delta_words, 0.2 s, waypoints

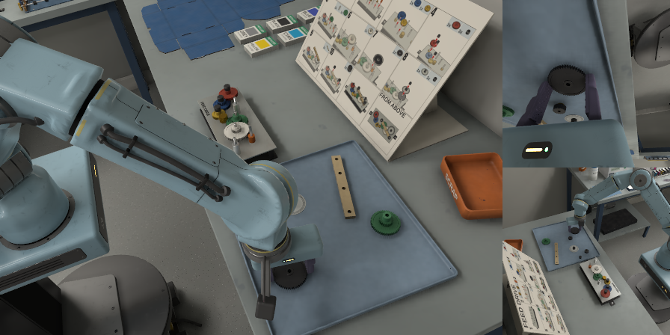R -35 570 298, 1 100 0, -99 1 -17, 54. Base. Camera 589, -9 73 68, 99 12 0

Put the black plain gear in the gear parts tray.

R left 1 down 1 tipaway 0 open 10 B500500500
